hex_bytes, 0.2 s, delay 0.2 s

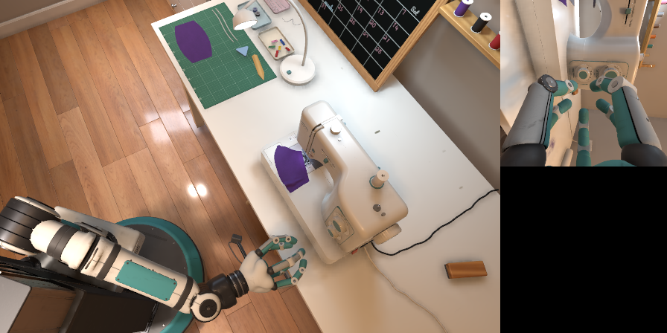R 99 870 143, 87 17 47, 47 -58 -67, 44, tips 0 -30 146, 28 -9 147, 18 24 146, -18 24 147, -28 -9 146. Camera 1023, -2 92 40, 100 2 0

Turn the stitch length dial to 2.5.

done
